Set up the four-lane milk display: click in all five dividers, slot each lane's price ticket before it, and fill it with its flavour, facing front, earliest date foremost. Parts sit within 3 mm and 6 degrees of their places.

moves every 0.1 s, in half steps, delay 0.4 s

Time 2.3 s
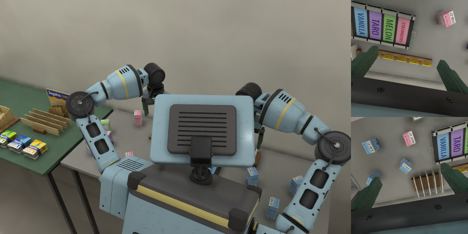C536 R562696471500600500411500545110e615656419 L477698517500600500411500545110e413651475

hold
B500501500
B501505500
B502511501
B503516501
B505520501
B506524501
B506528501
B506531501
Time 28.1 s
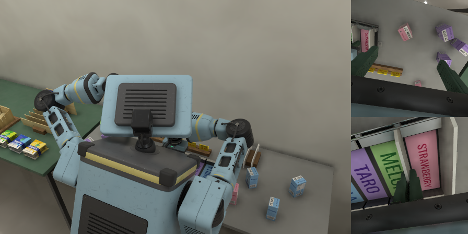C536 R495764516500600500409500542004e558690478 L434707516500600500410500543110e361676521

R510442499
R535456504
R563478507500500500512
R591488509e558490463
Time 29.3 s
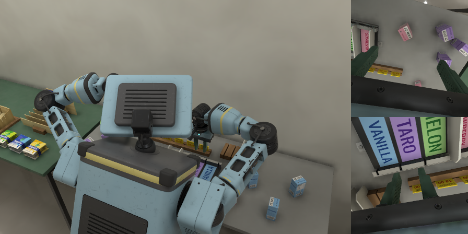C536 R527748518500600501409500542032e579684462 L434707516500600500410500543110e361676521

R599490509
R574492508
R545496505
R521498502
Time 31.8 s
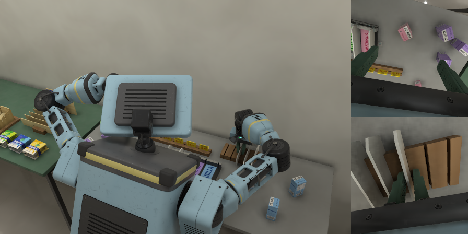C536 R574765528501600500409501542004e588696455 L434707516500600500410500543110e361676521

R500480500
R500460500
R495446497
R484448495
R458466486
R428490477
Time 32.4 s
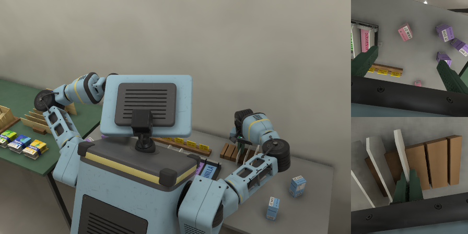C536 R574762529501600500409501542003e588694454 L434707516500600500410500543110e361676521

R404500469e495486506
R389502466e487486512
R381504462e479488521
R381504462e475490527
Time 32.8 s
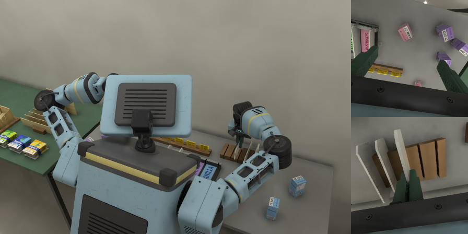C536 R567753526501600500409501542003e588690453 L434707516500600500410500543110e361676521

R383504461e470490530
R384504463
R389504466
R400502469
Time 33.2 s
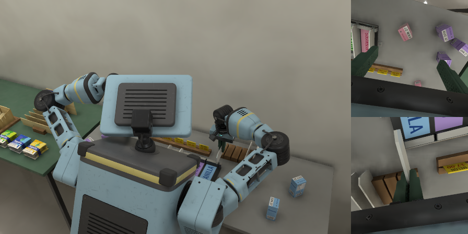C536 R543754519501600500409501542003e584687458 L434707516500600500410500543110e361676521

R427502475
R453502483
R477500493
hold
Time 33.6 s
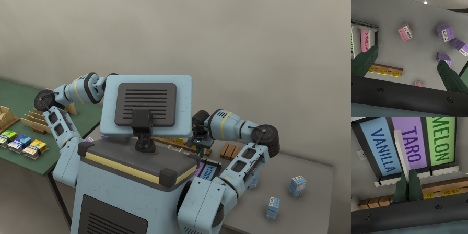C536 R521755512501600500409501542003e578686464 L434707516500600500410500543110e361676521

hold
hold
hold
hold
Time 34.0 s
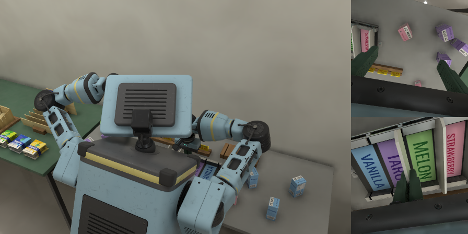C536 R509755509501600500409501542003e572686469 L434707516500600500410500543110e361676521

R503502501
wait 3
R500504500508500498500
R500508500515500493500
R500512500511500494500
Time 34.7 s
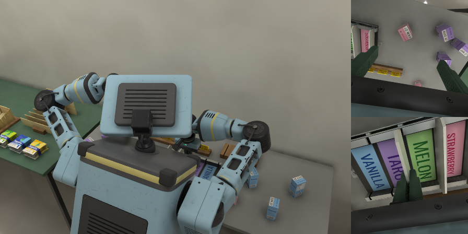C536 R509755509501600500409501542003e572686469 L434707516500600500410500543110e361676521

R497516499
R497516497
R498514494
R499514496
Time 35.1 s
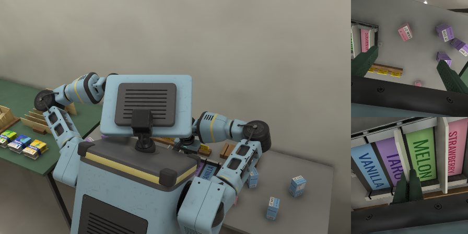C536 R509756509504600506409501542003e572686468 L434707516500600500410500543110e361676521

R499514498498500501500e497504503
R501518502491500505500e501508502
R501520502485500507500
R501522502
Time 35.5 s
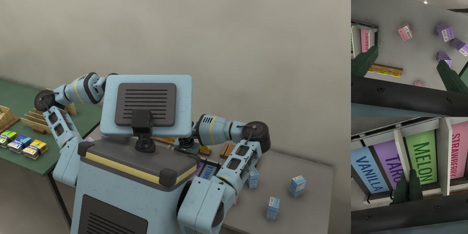C536 R509760508504600507409501542003e572687469 L434707516500600500410500543110e361676521

R501520502
hold
hold
R500506500
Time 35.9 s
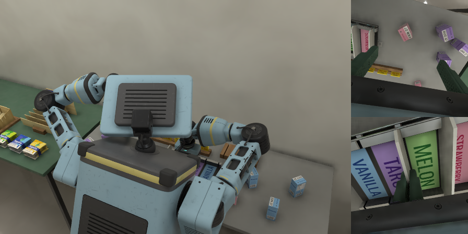C536 R509764509501600500409501542003e572690470 L434707516500600500410500543110e361676521

R500498500
R500496500
hold
hold
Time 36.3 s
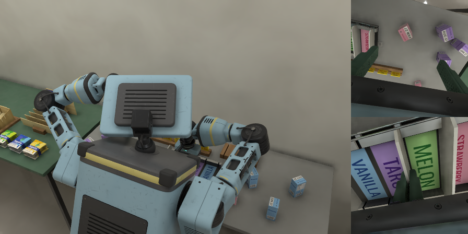C536 R509764509501600500409501542003e572690470 L434707516500600500410500543110e361676521

R500498500500500500517
R502496499
R502480499
R500462500
R502446499
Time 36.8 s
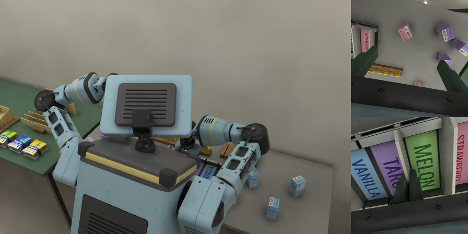C536 R509764509501600500409500542005e572690470 L434707516500600500410500543110e361676521

R511438501500500500505
R542452508
R578472513500500500507e544486459
R605484515e553496450
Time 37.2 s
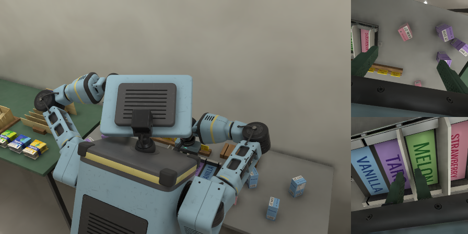C536 R509756509501600500409500542020e572686469 L434707516500600500410500543110e361676521

R623488518e556504445
R627490519e552506444
R627492519e543506449
R628490521
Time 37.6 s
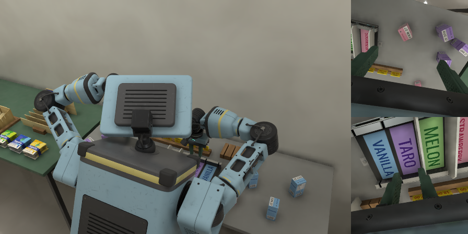C536 R524748511500600500409500542032e581683460 L434707516500600500410500543110e361676521

R627490519
R621492517
R608492516
R581494512
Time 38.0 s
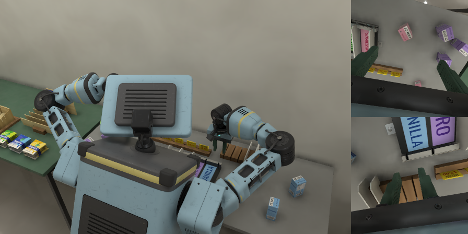C536 R553746514500600500409500542032e591685448 L434707516500600500410500543110e361676521

R553496508
R525498505
hold
hold
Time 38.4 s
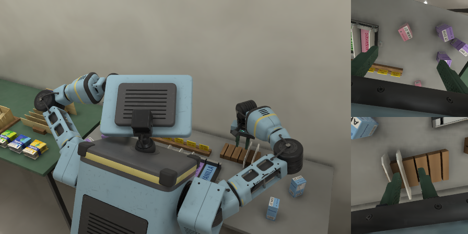C536 R576744517500600500409500542032e595687443 L434707516500600500410500543110e361676521

hold
R500500500498500501500
R502508508
R508524518500500500500
R511542528502500499494e490516522
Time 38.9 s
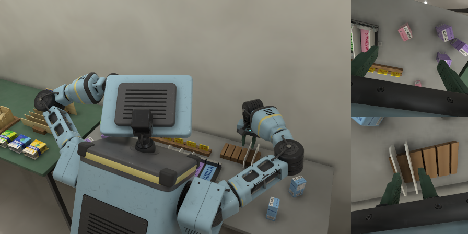C536 R579744518500600500409500542032e595687443 L434707516500600500410500543110e361676521

R514556531500500500500e486518528
R510562526500500500489e488526523
R504560513
R501550502
